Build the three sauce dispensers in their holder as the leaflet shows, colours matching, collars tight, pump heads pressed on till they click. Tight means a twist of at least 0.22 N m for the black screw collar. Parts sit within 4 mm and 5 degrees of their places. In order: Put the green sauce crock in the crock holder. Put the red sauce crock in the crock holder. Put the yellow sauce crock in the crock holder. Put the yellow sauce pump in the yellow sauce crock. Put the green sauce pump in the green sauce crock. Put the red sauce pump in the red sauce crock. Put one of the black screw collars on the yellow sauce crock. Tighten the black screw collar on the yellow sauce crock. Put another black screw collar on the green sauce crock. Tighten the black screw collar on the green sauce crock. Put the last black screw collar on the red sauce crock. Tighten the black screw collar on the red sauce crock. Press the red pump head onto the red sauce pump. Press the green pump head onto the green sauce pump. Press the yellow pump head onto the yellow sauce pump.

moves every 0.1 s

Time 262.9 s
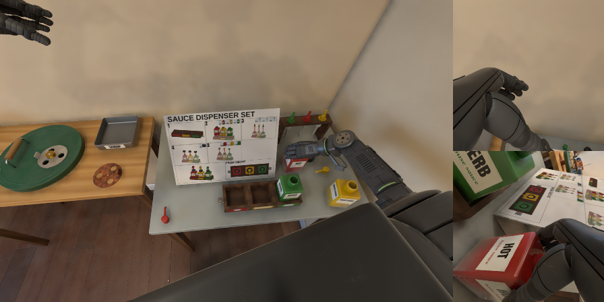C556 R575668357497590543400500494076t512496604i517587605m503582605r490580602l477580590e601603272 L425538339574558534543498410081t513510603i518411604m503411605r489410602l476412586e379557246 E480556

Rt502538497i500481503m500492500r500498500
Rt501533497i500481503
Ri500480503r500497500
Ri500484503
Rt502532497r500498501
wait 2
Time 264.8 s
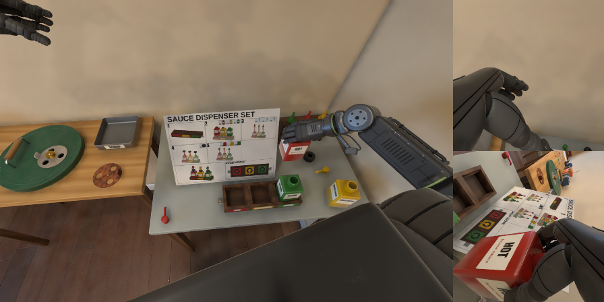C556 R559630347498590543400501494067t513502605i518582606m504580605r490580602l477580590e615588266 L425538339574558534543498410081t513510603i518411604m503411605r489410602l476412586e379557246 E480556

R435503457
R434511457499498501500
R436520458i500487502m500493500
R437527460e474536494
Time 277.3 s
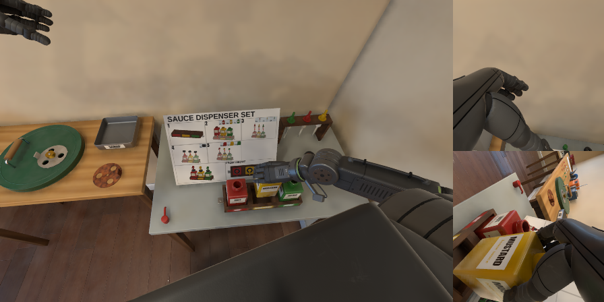C556 R537647320497592540400500491069t513502605i518587605m504580606r489580602l476582589e618582264 L425538339574559534543498410081t513510603i518411604m503411605r489410602l476412586e379557246 E480556

R500534498
R499518498m500493500r500498500
Rr500496500
R500501498
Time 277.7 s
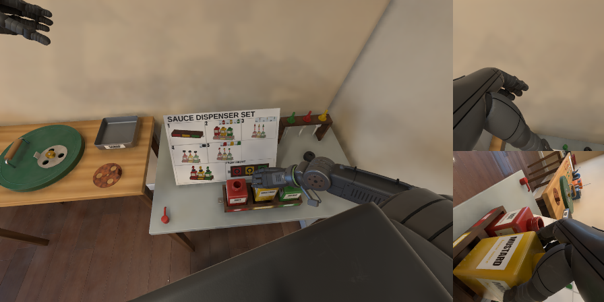C556 R537654320497592540400500491069t513502605i518587605m504580606r489580602l476582589e616587264 L425538339574558534543498410081t513510603i518411604m503411605r489410602l476412586e379557246 E480556

hold
Ri499484503r500498500
hold
R500499499
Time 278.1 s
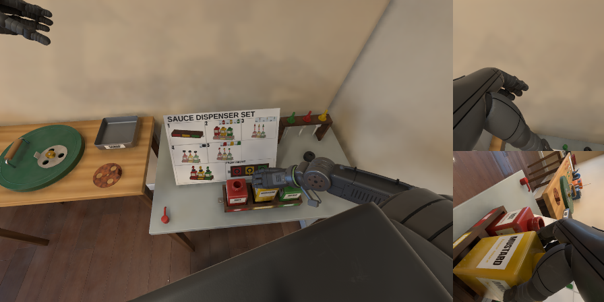C556 R537654320497592540400500491068t514502605i517585605m504580606r489580602l476582589e616587264 L425538339574558534543498410081t513510603i518411604m503411605r489410602l476412586e379557246 E480556

R499500499501500500500
R499504499
R499508498502501500500
R499512498
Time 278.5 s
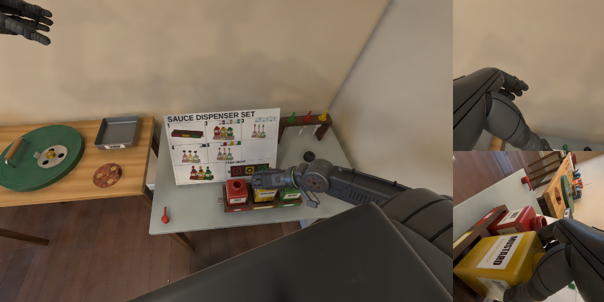C556 R537656320497591541400500492068t514502605i517585605m504580606r489580602l476582589e615588263 L425538339574558534543498410081t513510603i518411604m503411605r489410602l476412586e379557246 E480556

R499516498502501499500
R499519499e491515495
R499520499e491514496
R500518499e492511498
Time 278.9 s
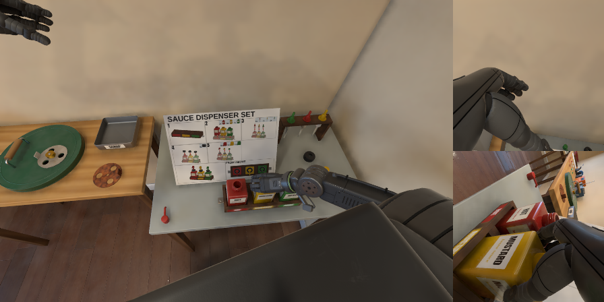C556 R536663320498591542400501492068t514502605i517585605m504580606r489580602l476582589e613593262 L425538339574558534543498410081t513510603i518411604m503411605r489410602l476412586e379557246 E480556

R500513498
R500507498t500532497i500487503m499492500r501497500
R500503498
hold
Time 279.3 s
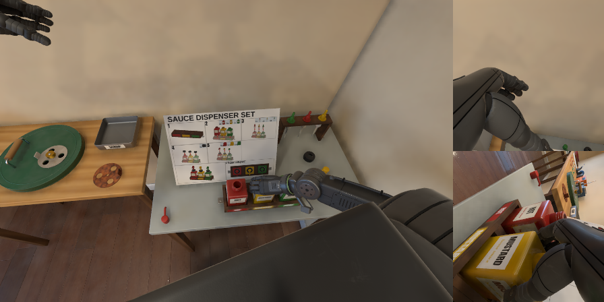C556 R536666320498591542400501492070t513502605i518588605m504580606r490580602l476582589e611594261 L425538339574558534543498410081t513510603i518411604m503411605r489410602l476412586e379557246 E480556

Rm500493500r500499500
hold
R500500499500500500500
hold
hold
R500498499
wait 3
R500499499t500528498i500486503m500494500
R500501499t500512500i500494502m500497500r500499500
Rt500499500i499500500m500501500r500501500
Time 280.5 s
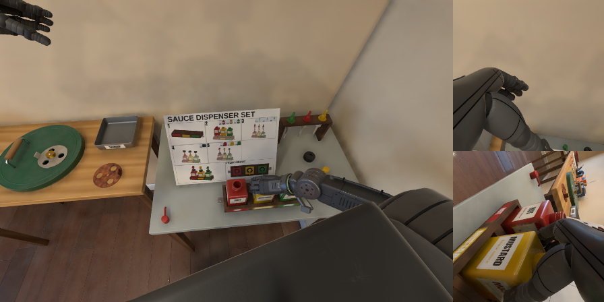C556 R536666320498591542400501492070t513502605i518589604m504580606r490581602l476582589e611594261 L425538339574558534543498410081t513510603i518411604m503411605r489410602l476412586e379557246 E480556

Ri499500500
R501500499t500499500i500501500m500502500r500503500l500501500
R501498499500501500500t500500501i501499500m500503500r500503500l500502499
R501492499t500497500m500506500r500506500l500504498
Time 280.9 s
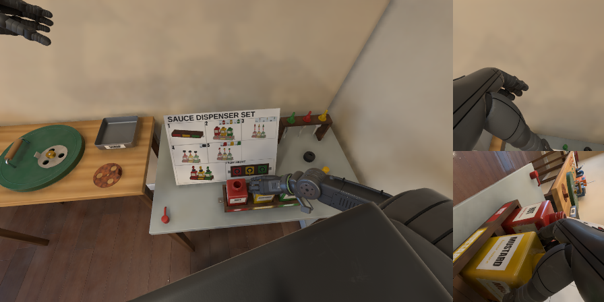C556 R536666320498591542400501493077t513497605i518590604m504582606r489583602l476583589e611594262 L425539339574558534543498410081t513510603i518411604m503411605r489410602l476412586e379557246 E480556

R501484499500500500500t500492499m500507500r500505500l500506496
R500473499t500492498m500506500r500505500l500506497
R500466499r500503500l500505497
R500467499t500498499r500502500l500502499
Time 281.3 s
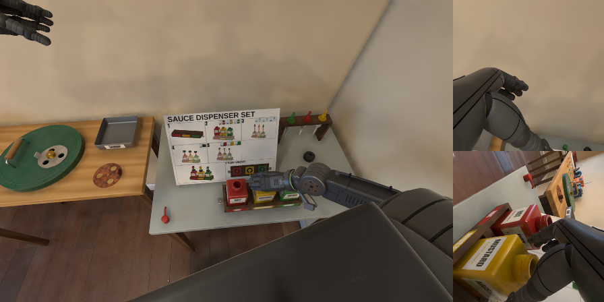C556 R536657320498591542400501492081t513489603i518586605m504589606r489589602l477588585e614591262 L425538339574558534543498410081t513510603i518411604m503411605r489410602l476412586e379557246 E480556

R500472500
R500482499
hold
hold
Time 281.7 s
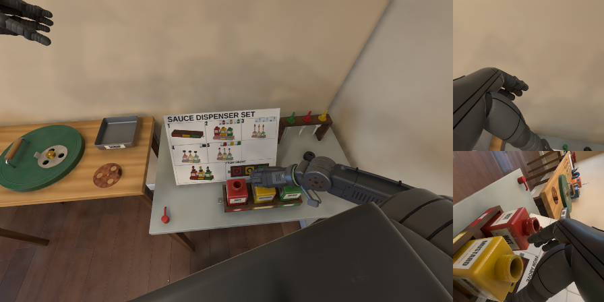C556 R536651320498591542400501492081t513489603i518586605m504589606r489590602l477588586e616587263 L425538339574558534543498410081t513510603i518411604m503411605r489410602l476412586e379557246 E480556

hold
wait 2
Ri499504499m499496500r500499500
Ri498504499m499478496r500485501l500495503
Ri496503499m500456481r501457491l502472506
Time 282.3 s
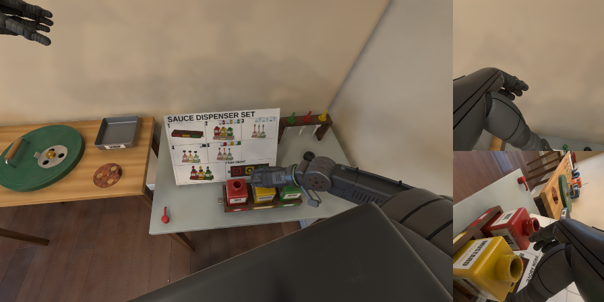C556 R536651320498591542400501492081t513489603i516589604m503576604r489581603l477585587e616587263 L425538339574558534543498410081t513510603i518411604m503411605r489410602l476412586e379557246 E480556

Ri496501499m502456465r502446466l505449491
Rm502471462r502462457l506451466
Rm502489474r502484465l505474459
Rr501498483l502495473
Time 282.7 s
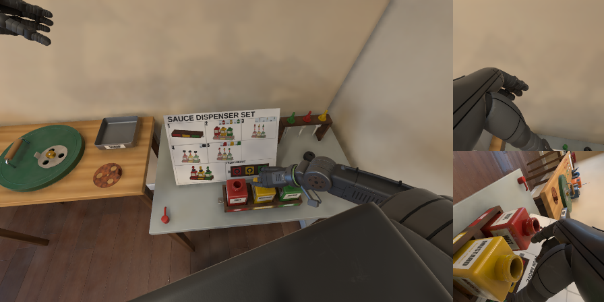C556 R536651320497591542400501492062t513489603i513589603m505537564r492533560l483532555e616587263 L425538339574558534543498410081t513510603i518411604m503411605r489410602l476412586e379557246 E480556

Rr500500494l500500492
Rr500501497l500500497
Rr500500499
Rr500500499l500500499
Rl500500499
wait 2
R504497504500502500500t500510502i500490502
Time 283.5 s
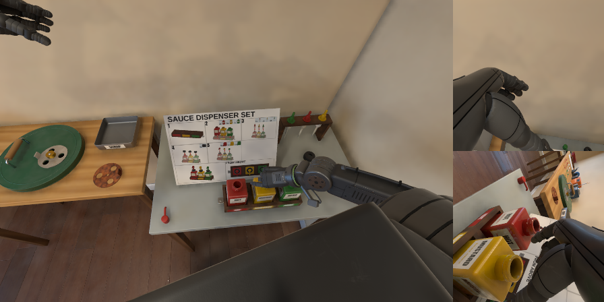C556 R536651320498591542400501492061t513489603i513589603m505537563r492534556l482533550e616587263 L425538339574558534543498410081t513510603i518411604m503411605r489410602l476412586e379557246 E480556

R510494510501504500500t500516502i500484502
R518490519501508500500t500517501i500483501e504492501
R526486528501511500500t500513500i500487500e505490501
R535482539501515500500t500511500i500490500
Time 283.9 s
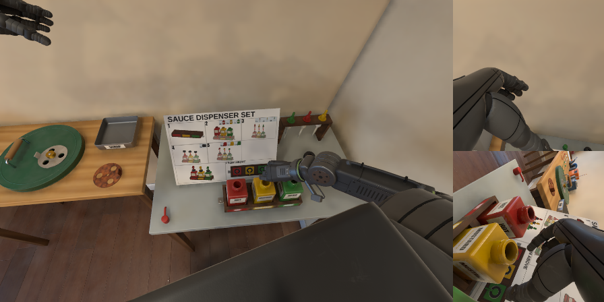C556 R541649326501590543400501500035t513506604i513571605m505537563r492534556l482533550e617584263 L425538339574558534543498410081t513510603i518411604m503411605r489410602l476412586e379557246 E480556

R542478546501518499500t500510500i500491500m500500499r500500499
R545476551502520499500t500503500i500499500r500501500
R546475552502521499500t500505499i500495499
R547476553502521500500t501515497i501484497m500500498r500500498l500501498
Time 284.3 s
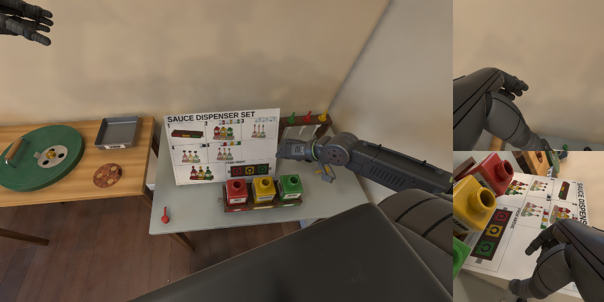C556 R556642342510590542402501521024t513514604i513565605m505537562r492534555l482533550e619579265 L425539339574558534543498410081t513510603i518411604m503411605r489410602l476412586e379557246 E480556

R548477553502522499500t500502500i500497500m500500501r500499500l500500501
R549481554502522499500t500496501i500505501l500500501
R549485555502522499500r500500501
R550491555501521499500e492505523
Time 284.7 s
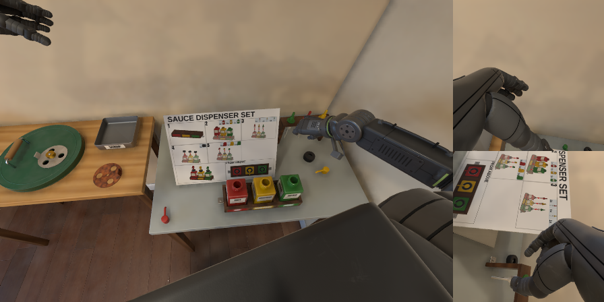C556 R572635360520589540410501544022t513516604i513563605m505537563r492533555l482533550e619578270 L425538339574558534543498410081t513510603i518411604m503411605r489410602l476412586e379557246 E480556

R550495556502521499500
R550499556502521499500
R550501556502522499500
R549503554502521499500
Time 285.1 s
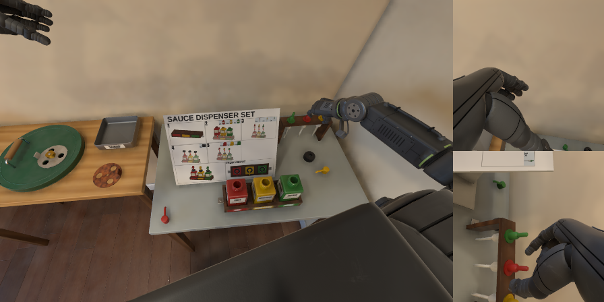C556 R590634379530589534424501564025t513514605i513565605m505537563r492534555l482533550e614581280 L425538339574558534544498410081t513510603i518411604m503411605r489410602l476412586e379557246 E480556

R546505552502520499500
R539509544502517499500
R530511536502514499500
R520512524501509499500
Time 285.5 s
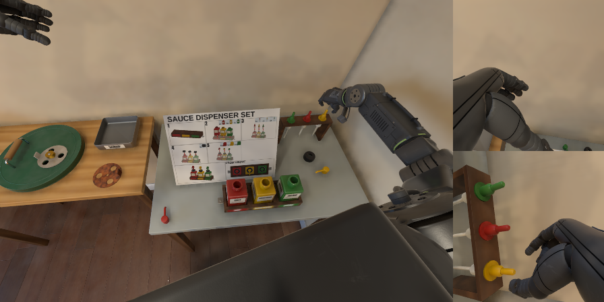C556 R604637394536589528438500579025t513514605i513565605m505537563r492534555l482533550e605587291 L425538339574559534544498410081t513510603i518411604m503411605r489410602l476412586e379557246 E480556

R511511514501506499500
R504508506
hold
hold
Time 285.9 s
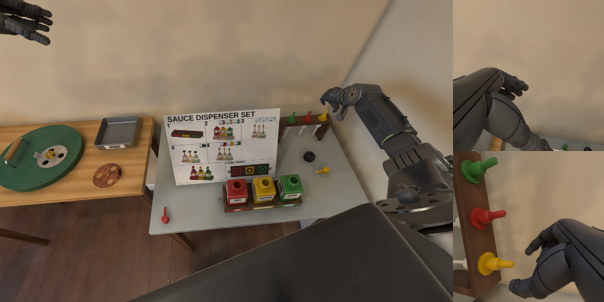C556 R607640398538588527443500582025t513514605i513565605m505537563r492534555l482533550e601588295 L425538339574558534543498410081t513510603i518411604m503411605r489410602l476412586e379557246 E480556

hold
hold
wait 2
R499498498
R499498497
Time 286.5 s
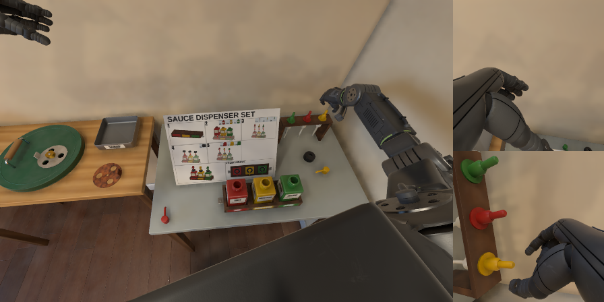C556 R607640398538588527443500582025t513514605i513565605m505537563r492534555l482533550e600588295 L425538339574558534543498410081t513510603i518411604m503411605r489410602l476412586e379557246 E480556

hold
hold
hold
R499502499t500504500i500497500
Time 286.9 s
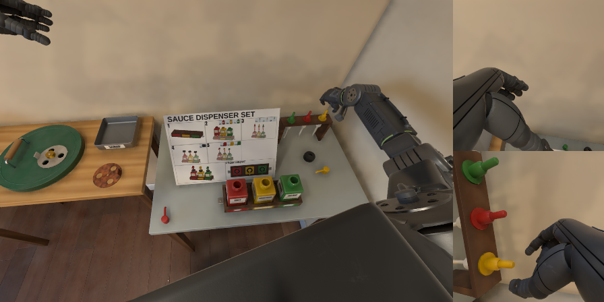C556 R607640398538588527443500582024t513514605i513565605m505537563r492534555l482533550e601588295 L425538339574558534543498410081t513510603i518411604m503411605r489410602l476412586e379557246 E480556

R499507499t500506500i500495500
R499514498t500506500
R500519498t500505500i500495500
R499523498t500505500i500495500
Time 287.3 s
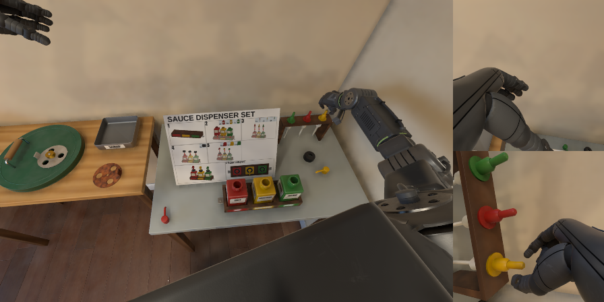C556 R607645398538588527443500582015t513520605i513559605m505537563r492534555l482533550e599590296 L425538339574558534543498410081t513510603i518411604m503411605r489410602l476412586e379557246 E480556

R499524498t500505500i500495500
R499520498500500499500t500505500i500495500
R499514498t500505500i500495500
R500508498t500500499i500495500
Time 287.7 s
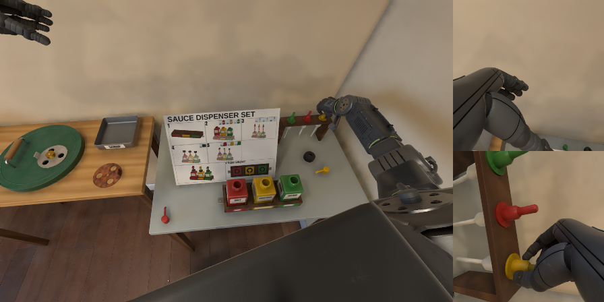C556 R607652398539588527443500582007t513525605i513553606m505537563r492534555l482533550e596592297 L425538339574558534543498410081t513510603i518411604m503411605r489410602l476412586e379557246 E480556

Rt500499500i500494500
Rt500504499i500496499
Rt500510498i501492497m500500498r500500498l500500498
Rt501511497i502491496m500500497l501500498
